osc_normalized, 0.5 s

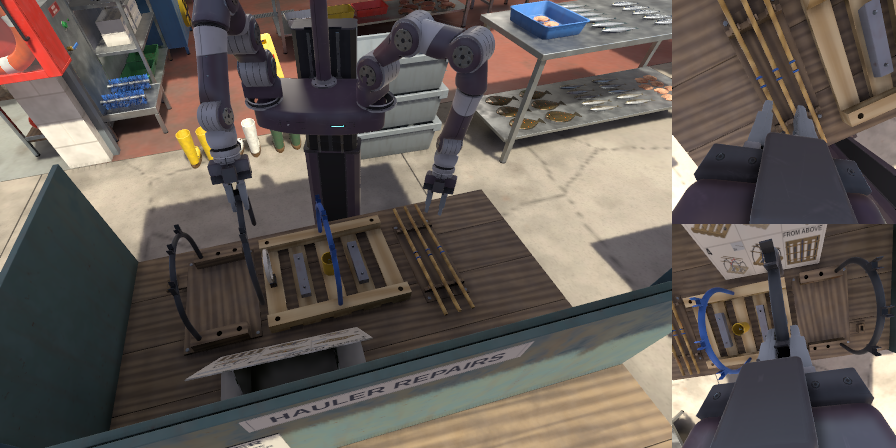R 521 -141 408, 33 11 -94, 34 -94 1, 19. L 282 398 182, 33 -8 -94, -26 -97 -1, 32. Base. Camera 1114 207 1033, -65 -11 -75, -11 99 -5

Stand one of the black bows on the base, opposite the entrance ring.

[-0.228, 0.611, 0.397, 0.000, 0.000, 0.000, 1.00, 0.000, 0.000, 0.000, 0.000, 0.000, 0.000, 0.32, 0.000, 0.000, 0.000]
